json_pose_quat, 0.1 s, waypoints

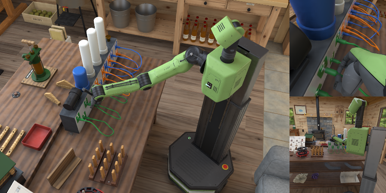R 555 -544 904, 46 -14 -88, -81 -47 -35, 0, tips 16 38 106, 19 54 109, 6 45 63, -10 43 56. Base. Camera 1105 499 2345, -45 -46 -76, -72 69 0
{"arm": {"position": [0.555, -0.544, 0.904], "rotation": [0.064, -0.824, 0.510, -0.237], "gripper": 0.000, "thumb": [0.016, 0.038, 0.106], "index": [0.019, 0.054, 0.109], "middle": [0.006, 0.045, 0.063], "ring": [-0.010, 0.043, 0.056]}, "base": [0.000, 0.000, 0.000]}

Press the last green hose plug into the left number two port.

{"arm": {"position": [0.562, -0.548, 0.908], "rotation": [0.068, -0.821, 0.509, -0.249], "thumb": [0.020, 0.053, 0.097], "index": [0.022, 0.038, 0.098], "middle": [0.006, 0.044, 0.063], "ring": [-0.010, 0.042, 0.056]}}
